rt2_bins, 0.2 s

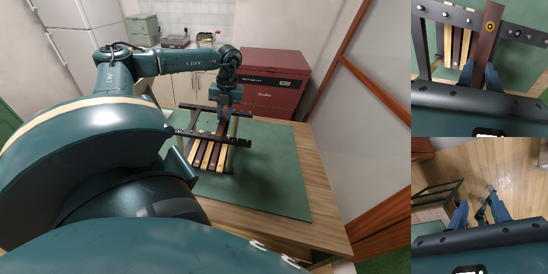R 386 -393 321, 0 1 -100, -73 -68 0, 46. L 404 456 207, 1 0 -100, 69 -73 0, 24. Base. Head 57 43. Camera 72 68 569, 40 62 -68, 84 -54 0

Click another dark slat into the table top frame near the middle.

0 128 128 128 128 128 128 149 128 128 135 128 127 128 167 128 128 128 128 128
